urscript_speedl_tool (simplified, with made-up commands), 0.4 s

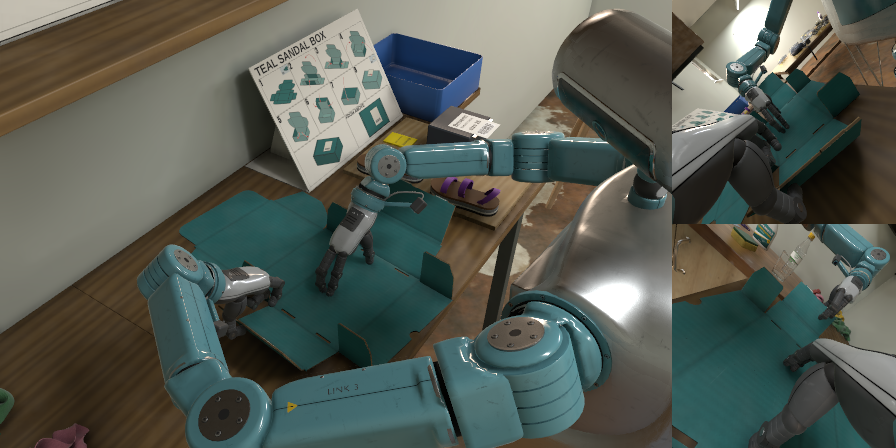R 20 838 894, -2 100 -1, -69 -3 -72, 96, tips 15 -13 122, 21 104 125, 4 106 125. L -133 784 730, 9 99 11, -66 14 -74, 36, tips 15 -12 111, 15 -81 112, 7 -44 74. Base. Camera 853, 0 62 78, 100 1 0

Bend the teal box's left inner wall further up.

right: speedl(in_tool([0.000, 0.000, 0.000, 0.00, 0.00, 0.00]), a=5)
right: rq_move(0)
right: set_thumb([0.002, 0.001, -0.002])
right: set_index([0.000, 0.000, 0.000])
right: set_middle([0.000, 0.002, 0.003])
left: speedl(in_tool([-0.001, -0.156, -0.093, 0.00, 0.00, 0.00]), a=5)
left: rq_move(162)
left: set_thumb([0.000, 0.000, 0.000])
left: set_index([0.000, 0.000, 0.000])
left: set_middle([0.000, 0.000, 0.000])
set_base([0.000, 0.000, 0.000])
